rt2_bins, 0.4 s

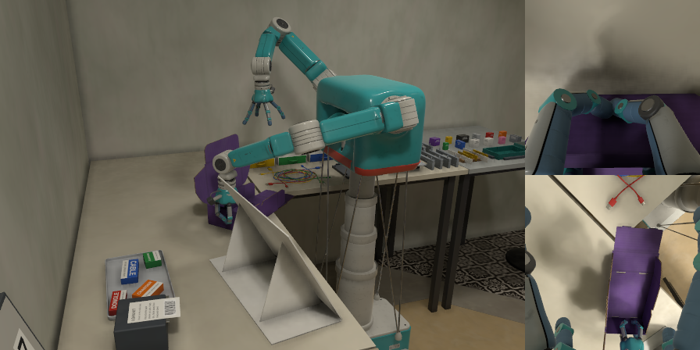R 332 -229 1114, -2 0 -100, 1 100 0, 126, tips 0 -86 115, 86 0 115, 0 87 114, -77 0 122. L 564 99 852, 0 1 -100, 99 -11 0, 10, tips 0 4 120, 8 0 113, 0 -20 119, -19 0 119. Base. Camera 888 1508 1538, -28 -90 -34, -95 31 -1

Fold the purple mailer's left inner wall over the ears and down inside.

0 128 128 128 128 128 128 0 128 128 128 128 128 128 128 128 128 128 128 128 128 128 128 128 128 128 224 126 151 149 138 128 133 122 110 136 115 115 135 128 128 128
